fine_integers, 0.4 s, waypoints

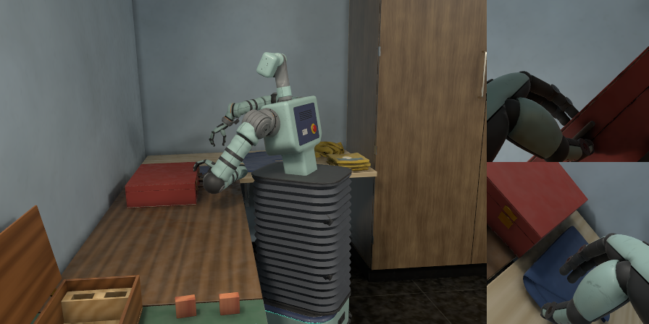R 503 -90 183, -1 1 -100, 78 63 0, 36, tips 13 15 105, 17 64 106, 3 64 105. L 443 182 97, 76 37 -53, -48 -23 -85, 27, tips 13 -16 105, 18 -55 104, 4 -56 105. Base. Camera -837 1814 625, 51 -83 -23, -85 -52 -3
50343,-9003,18305,-13432,-28250,-38,3635,1280,1482,10466,1740,6385,10565,349,6371,10521,44336,18236,9700,-18644,11767,-6452,2654,1293,-1642,10473,1772,-5488,10399,363,-5624,10464,0,0,0

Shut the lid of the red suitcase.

50377,-8982,18278,-13435,-28247,-30,3665,1299,1466,10493,1737,6404,10567,353,6420,10514,44201,18288,9805,-18607,11709,-6543,1070,1217,-1707,10384,1682,-5472,10413,354,-4714,10016,-9,-4,-1
